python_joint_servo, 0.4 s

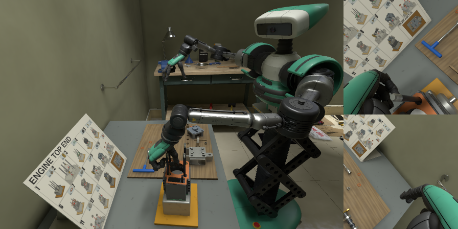R joints 92 68 -67 113 76 -78 35, 508 -245 321, 0 1 -100, 98 17 1, 96, tips 15 -13 123, 23 104 125, 6 106 125, -10 40 66, -22 39 59. L joints 87 47 -78 62 84 -71 -3, 622 329 169, -25 7 -97, -92 29 26, 12, tips 18 -28 107, 17 -66 107, 6 -43 74, -10 -41 66, -21 -39 59. Torso joints 278. Base. Camera 656 871 646, -10 -89 -44, -99 13 -4
right.servo_j([1.609, 1.186, -1.162, 1.970, 1.335, -1.365, 0.605])
right.gripper.move(0.096)
right.move_thumb(0.015, -0.013, 0.123)
right.move_index(0.023, 0.104, 0.125)
right.move_middle(0.006, 0.106, 0.125)
right.move_ring(-0.010, 0.040, 0.066)
right.move_little(-0.022, 0.039, 0.059)
left.servo_j([1.521, 0.822, -1.368, 1.089, 1.471, -1.235, -0.055])
left.gripper.move(0.012)
left.move_thumb(0.018, -0.028, 0.107)
left.move_index(0.017, -0.066, 0.107)
left.move_middle(0.006, -0.043, 0.074)
left.move_ring(-0.010, -0.041, 0.066)
left.move_little(-0.021, -0.039, 0.059)
torso.move(0.278)
base.move(0.000, 0.000, 0.000)

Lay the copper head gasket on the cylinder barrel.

right.servo_j([1.610, 1.190, -1.161, 1.975, 1.336, -1.365, 0.607])
right.move_thumb(0.015, -0.012, 0.123)
right.move_index(0.023, 0.106, 0.125)
right.move_little(-0.021, 0.039, 0.059)
left.servo_j([1.524, 0.857, -1.363, 1.153, 1.474, -1.256, -0.091])
left.move_index(0.017, -0.066, 0.108)
left.move_middle(0.006, -0.044, 0.073)
